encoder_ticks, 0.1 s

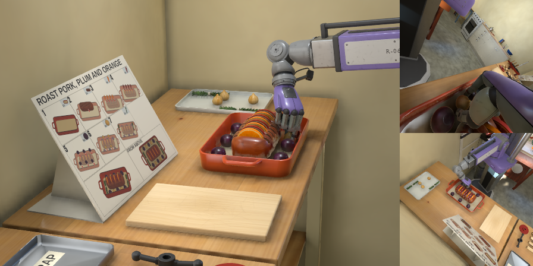R joints -4 82 45 32 -102 -131, 497 121 34, 8 7 -99, -69 72 0, 12, tips 15 24 123, 15 69 123, 7 33 73, -8 29 66, -17 31 59. Torso joints 672. Base. Camera -222 1684 648, 51 -79 -33, -84 -54 -2
2003,2977,45,2411,891,557,12,15,24,123,15,69,123,7,33,73,-8,29,66,-17,31,59,672,0,0,2048

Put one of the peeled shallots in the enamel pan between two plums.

2004,2975,45,2410,893,556,12,15,24,122,14,69,123,7,32,73,-9,29,67,-18,31,59,672,0,0,2048
